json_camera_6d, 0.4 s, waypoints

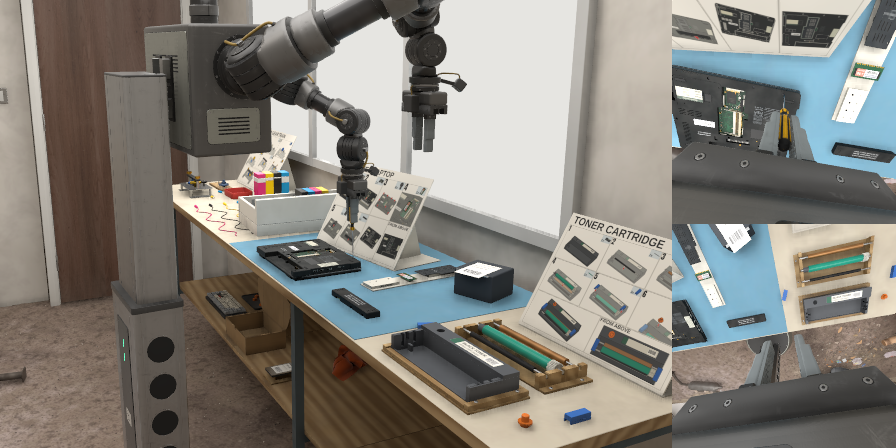R 195 -176 1617, 0 97 24, 48 21 -85, 30. L 49 -18 2151, 0 97 24, 42 22 -88, 14. Base. Camera 1457, 0 -97 -24
{"right": {"position": [0.195, -0.176, 1.617], "rotation": [0.879, -0.114, 0.464, 0.477, 0.210, -0.853], "gripper": 0.030}, "left": {"position": [0.049, -0.018, 2.151], "rotation": [0.909, -0.104, 0.404, 0.417, 0.216, -0.883], "gripper": 0.014}, "base": [0.000, 0.000, 0.000]}

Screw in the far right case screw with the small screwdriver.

{"right": {"position": [0.195, -0.175, 1.616], "rotation": [0.879, -0.114, 0.464, 0.478, 0.210, -0.853], "gripper": 0.030}, "left": {"position": [0.051, -0.017, 2.150], "rotation": [0.179, -0.239, 0.954, 0.984, 0.042, -0.174], "gripper": 0.000}, "base": [0.000, 0.000, -0.001]}
